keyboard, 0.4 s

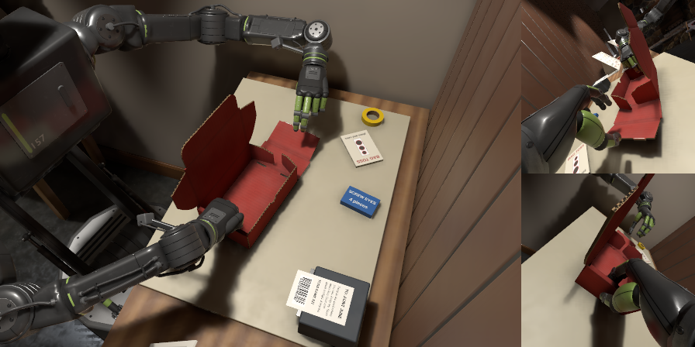R -115 847 457, 6 99 16, 45 -17 88, 4, tips 16 40 124, 23 59 124, 7 58 123, -10 45 57, -22 42 51. L 73 801 728, -13 87 -48, 10 50 86, 55, tips 15 -14 124, 24 -84 125, 6 -83 125, -10 -40 65, -22 -39 59. Base. Camera 895, -3 81 58, 100 3 0

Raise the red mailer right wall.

R> x4 L> d9 f10 w17 q10 l3 z4 thumb 0 3 0 index 0 -1 0
